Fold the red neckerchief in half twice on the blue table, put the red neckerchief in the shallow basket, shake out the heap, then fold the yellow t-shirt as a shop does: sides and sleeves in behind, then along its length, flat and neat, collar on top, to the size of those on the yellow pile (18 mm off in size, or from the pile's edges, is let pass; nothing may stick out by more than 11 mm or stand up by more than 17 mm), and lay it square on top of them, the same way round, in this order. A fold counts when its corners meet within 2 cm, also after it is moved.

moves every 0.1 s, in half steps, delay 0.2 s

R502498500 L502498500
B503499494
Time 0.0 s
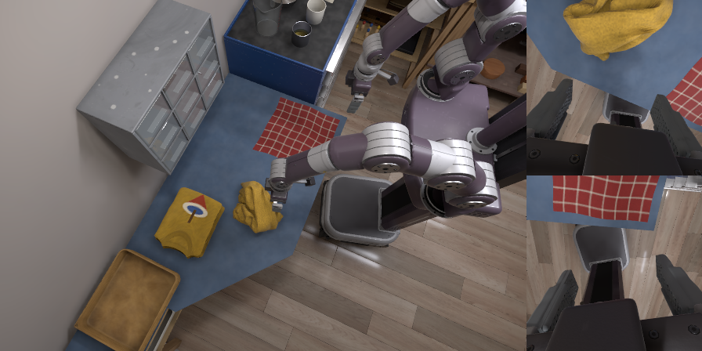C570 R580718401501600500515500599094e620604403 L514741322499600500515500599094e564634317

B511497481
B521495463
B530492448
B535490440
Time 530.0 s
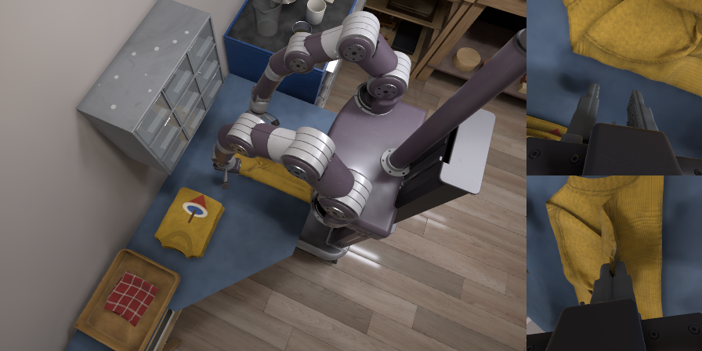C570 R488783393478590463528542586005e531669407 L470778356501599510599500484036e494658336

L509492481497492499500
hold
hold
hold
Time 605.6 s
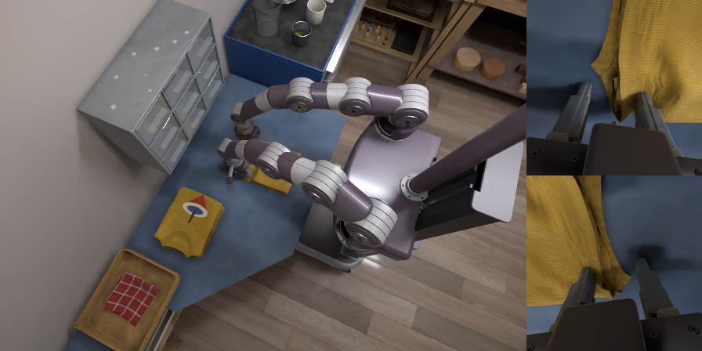C570 R490798394517598490410520538042e533697391 L481797363518598496591482462044e511693335

L510500498497500495500
R506500499499500498496 L509500496497500495494
R508500498 L509500496497500495500
R507498497499500498495e502504499 L507500497497500495496e495506503
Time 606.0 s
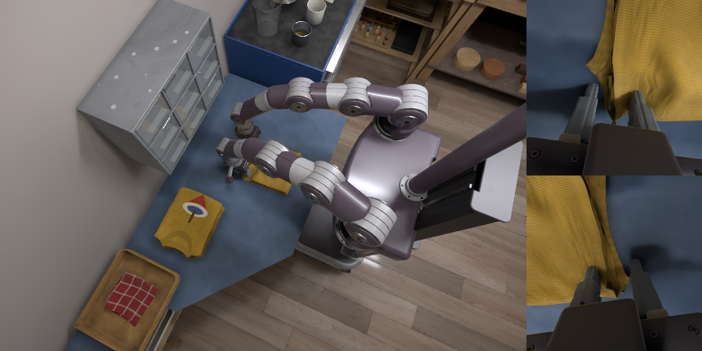C570 R491798394518598489410521537033e533697391 L482797362521598494590478463033e510694335

R507498497 L507500497
R508498498499500498497 L509498496500500496497
R510498498
R507498497 L505498497
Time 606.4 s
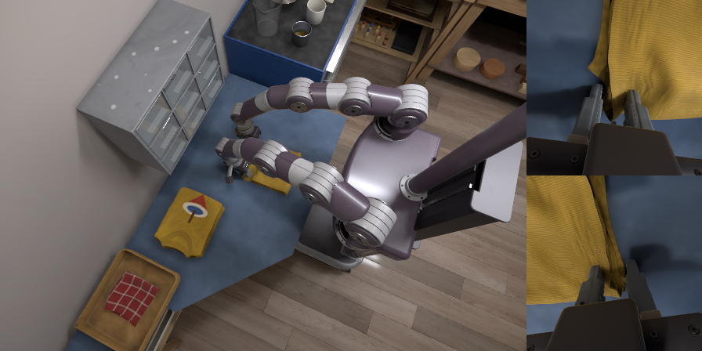C570 R493798394520597489410523537026e533696391 L483797362525597493589474463026e509694336

hold
hold
hold
hold
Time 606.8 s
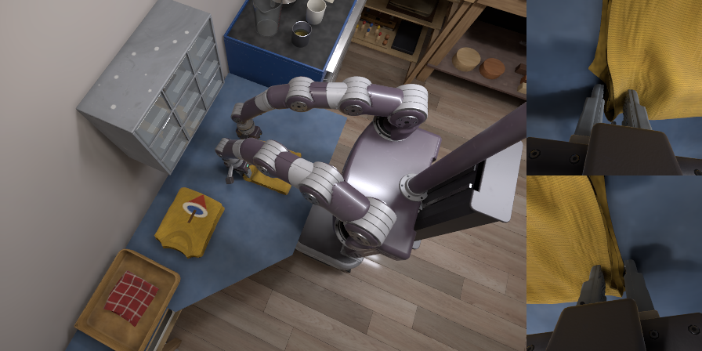C570 R493798393520597489410523537026e533696391 L484797362526596493589474463026e509694336

R504498498500500500496 L505498497500500500497
R505498497500500500490 L507498497501500502490
L507498497502500504500
R507500497500500500492 L507498497500500504492
R507500497501500502500 L505498497500500504500
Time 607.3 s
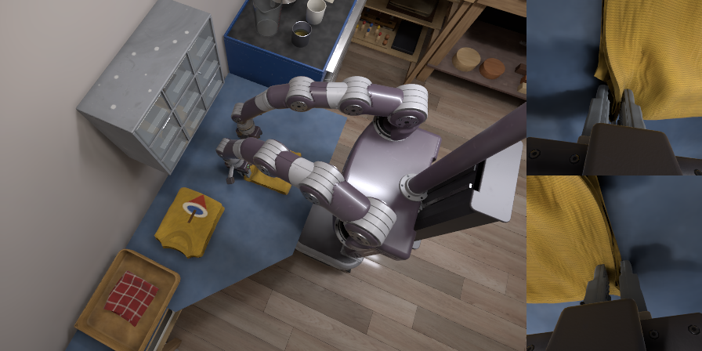C570 R494797393520597489410523537010e533695391 L485797361524597493589475463009e510692336

R507502497501500502495 L505500497
R505502497501500502495 L505498497501500502500
hold
hold
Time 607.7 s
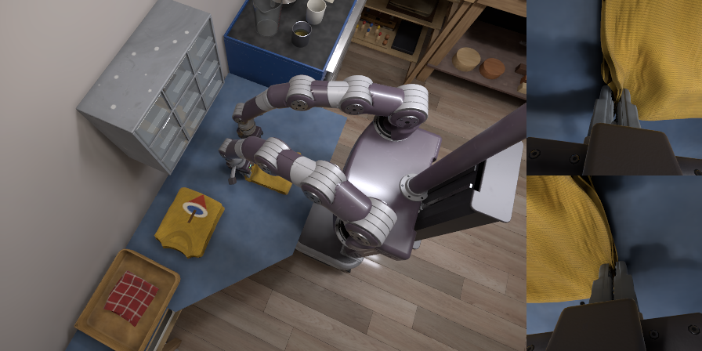C570 R494797393519598489410522538007e533693391 L485797361522597494590477463009e510690336

R504502498
hold
L502498499
hold
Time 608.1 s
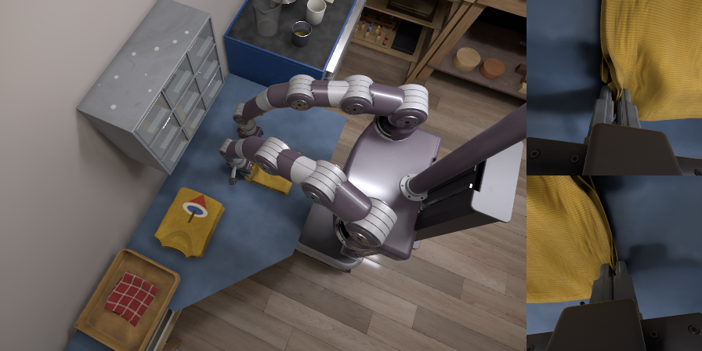C570 R494797393519598489410522538006e533693390 L485797361522597494590477463009e510690336

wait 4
L501500497
hold
hold
hold
R504496500 L502492499
R504488500 L504484498
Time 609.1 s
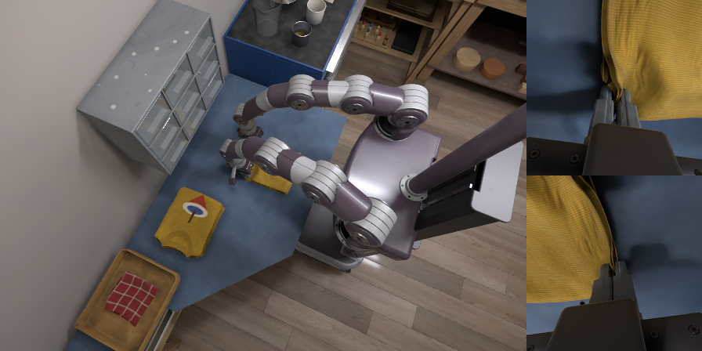C570 R494797393519598489410522538006e533692390 L485797361522597494590477463009e510690336

R505480497 L505476497
R505476497 L505474497
R505476497 L504478498
R505480497 L504482498
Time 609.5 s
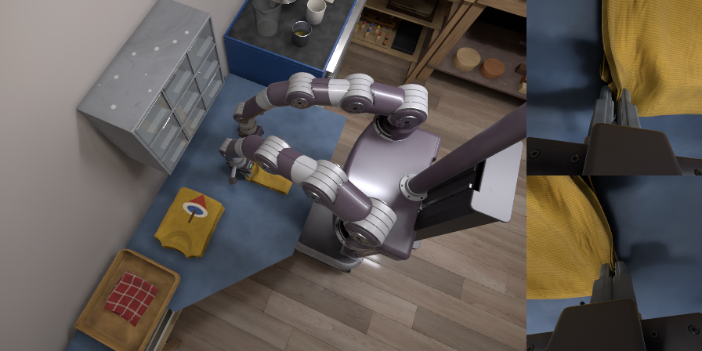C570 R495794392519598489410521538005e533688390 L486793361522597494590477463008e510685336

R504488498
L504496498
hold
L502498499
